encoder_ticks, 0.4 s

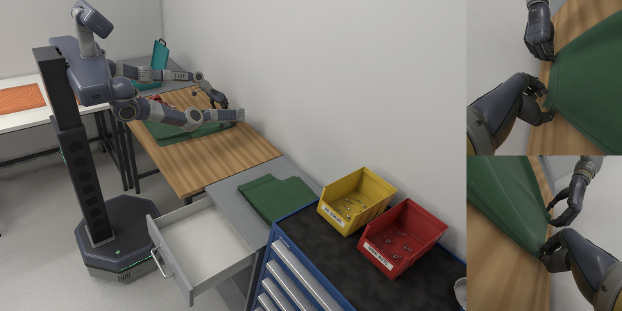R joints 6 69 -57 8 112 -56 -118, 735 -91 817, 45 14 -88, 6 98 19, 0, tips 15 49 120, 22 59 126, 5 49 122, -13 50 122, -28 52 109. L joints 10 67 -62 30 87 -45 -65, 725 65 833, 27 -1 -96, -46 88 -14, 42, tips 15 -18 124, 21 -75 125, 4 -75 125, -12 -75 122, -27 -77 110. Torso joints 556. Base. Camera -215 -1338 1857, 47 61 -63, 83 -56 8
2116,2835,1401,2142,3319,1414,700,0,15,49,120,22,59,126,5,49,122,-13,50,122,-28,52,109,2163,2807,1338,2391,3040,1538,1307,42,15,-18,124,21,-75,125,4,-75,125,-12,-75,122,-27,-77,110,556,0,0,2048

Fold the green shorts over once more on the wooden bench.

2112,2836,1402,2134,3320,1413,696,0,21,76,103,19,32,114,5,46,120,-13,50,122,-28,52,109,2156,2796,1358,2355,3056,1530,1266,42,15,-18,124,21,-75,125,4,-76,125,-12,-75,122,-27,-77,110,555,0,0,2048
